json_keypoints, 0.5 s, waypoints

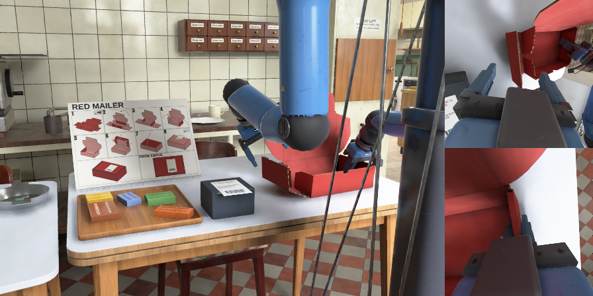R 501 -199 785, 51 8 -86, 17 -99 0, 13. L 403 137 897, 25 -52 -82, -13 -86 50, 94. Base. Camera -668 563 1165, 94 -25 -22, -26 -97 0
{"right": {"points": [439.8, -208.7, 887.4, 498.0, -182.4, 784.4, 503.5, -215.3, 784.6]}, "left": {"points": [372.9, 198.9, 995.7, 395.2, 88.2, 925.7, 410.3, 185.9, 868.9]}, "base": [0.0, 0.0, 0.000]}

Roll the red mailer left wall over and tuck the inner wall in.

{"right": {"points": [438.3, -210.0, 866.7, 498.1, -184.3, 764.9, 503.3, -213.7, 764.8]}, "left": {"points": [389.2, 218.7, 963.1, 433.1, 103.6, 913.3, 418.2, 187.3, 837.3]}, "base": [0.0, -0.1, 0.000]}
